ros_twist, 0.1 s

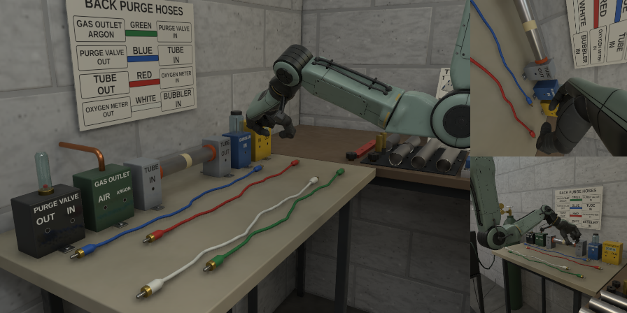R 573 -44 978, 7 -63 -77, 99 11 0, 18, tips 22 28 129, 23 78 130, 8 53 89, -13 48 80. Base. Camera -96 832 1207, 66 -71 -25, -73 -68 -1

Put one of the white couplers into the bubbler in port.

twist: {linear: {x: -0.074, y: -0.075, z: -0.172}, angular: {x: -0.62, y: -0.09, z: 0.10}}
gripper: {position: 0.012}
thumb: {thumb_x: -0.005, thumb_y: 0.017, thumb_z: -0.002}
index: {index_x: 0.000, index_y: 0.000, index_z: 0.000}
middle: {middle_x: 0.000, middle_y: 0.000, middle_z: 0.000}
ring: {ring_x: 0.000, ring_y: 0.000, ring_z: 0.000}
cmd_vel: {linear: {x: 0.000, y: 0.000}, angular: {z: 0.00}}
